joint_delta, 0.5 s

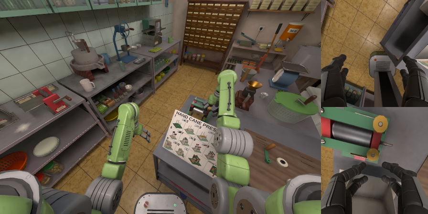R joints 14 19 79 14 58 -145 151, 580 -321 172, 0 0 -100, -29 -96 -1, 36, tips 19 -26 147, 18 25 146, -18 25 147, -18 -25 147. L joints -8 -35 91 58 115 153 -147, 434 149 88, 0 0 -100, 0 -100 0, 126, tips 18 74 147, 18 -74 147, -18 -74 147, -18 74 147. Torso joints 680. Base. Camera 113 1 708, 69 1 -72, 1 -100 0

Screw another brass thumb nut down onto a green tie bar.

R508516470521509486378499t500500500i500500500m500500500r500499500 B500500500
